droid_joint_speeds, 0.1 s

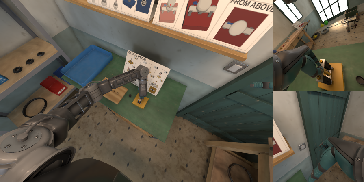R joints 113 61 -84 121 -115 98 -55, 539 -258 612, 49 29 -82, 50 -87 0, 96, tips 15 -12 123, 21 106 124, 4 106 125, -13 107 122. L joints 45 24 -52 68 82 -101 -111, 490 152 142, 1 -1 -100, 82 58 0, 1, tips 20 -36 123, 17 -58 124, 6 -44 65, -10 -41 57. Torso joints 523. Base. Head 31 64. Camera 213 32 846, 38 22 -90, 51 -86 0

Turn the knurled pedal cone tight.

[0.00, 0.00, 0.00, -0.01, 0.00, 0.00, -0.01, 0.00, 0.000, 0.000, 0.000, 0.000, 0.000, 0.000, 0.000, 0.000, 0.000, 0.000, 0.000, 0.000, 0.02, -0.02, 0.00, -0.03, 0.00, -0.01, -0.03, 1.00, 0.000, 0.000, 0.000, 0.000, 0.000, 0.000, 0.000, 0.000, 0.000, 0.000, 0.000, 0.000, 0.000, 0.000, 0.000, 0.00, 0.00, 0.00]
